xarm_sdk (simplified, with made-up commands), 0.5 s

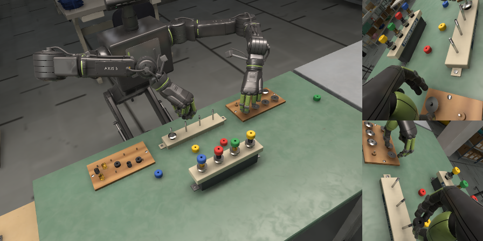R 481 -51 109, -1 0 -100, 78 62 -1, 14, tips 15 32 124, 24 60 125, 5 60 125, -10 43 56, -22 42 51. L 535 200 54, 1 -2 -100, -62 78 -2, 40, tips 15 -19 124, 24 -75 125, 6 -74 125, -10 -40 66, -21 -39 60. Base. Camera 1119 -414 743, -65 35 -67, 55 83 -10
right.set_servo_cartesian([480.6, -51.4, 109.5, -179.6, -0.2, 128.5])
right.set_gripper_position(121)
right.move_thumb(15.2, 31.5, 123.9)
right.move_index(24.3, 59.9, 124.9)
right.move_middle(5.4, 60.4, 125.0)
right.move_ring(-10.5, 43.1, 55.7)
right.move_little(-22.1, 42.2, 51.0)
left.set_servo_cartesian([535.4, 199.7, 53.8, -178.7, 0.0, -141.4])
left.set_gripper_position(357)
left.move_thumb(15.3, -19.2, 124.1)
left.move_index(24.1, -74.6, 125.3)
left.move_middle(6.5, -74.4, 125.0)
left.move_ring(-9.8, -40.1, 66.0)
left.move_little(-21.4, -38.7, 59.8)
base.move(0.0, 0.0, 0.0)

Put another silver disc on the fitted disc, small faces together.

right.set_servo_cartesian([480.9, -51.2, 91.3, -179.6, -0.2, 128.5])
right.set_gripper_position(3)
right.move_thumb(16.9, 47.0, 119.2)
right.move_index(22.7, 51.9, 122.1)
right.move_middle(5.6, 52.3, 121.6)
right.move_ring(-10.7, 43.5, 55.4)
right.move_little(-21.4, 41.3, 50.7)
left.set_servo_cartesian([536.4, 200.4, 29.9, -178.7, 0.0, -141.4])
left.move_thumb(15.5, -19.4, 124.1)
left.move_index(24.1, -75.3, 125.3)
left.move_middle(6.4, -74.7, 125.0)
left.move_ring(-9.9, -40.0, 65.7)
left.move_little(-21.0, -39.2, 59.5)
base.move(-0.1, -0.2, 0.0)
